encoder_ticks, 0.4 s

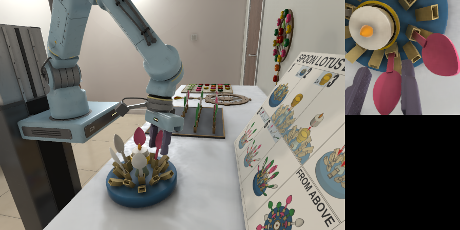R joints 34 43 15 100 -48 54 -63, 514 -254 84, -15 -19 -97, -78 63 -1, 40. Torso joints 519. Camera 663 -674 315, -21 92 -33, 98 21 -4
2437,2539,2214,3189,1506,2661,1327,40,519

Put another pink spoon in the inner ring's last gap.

2430,2521,2219,3189,1513,2684,1320,40,519
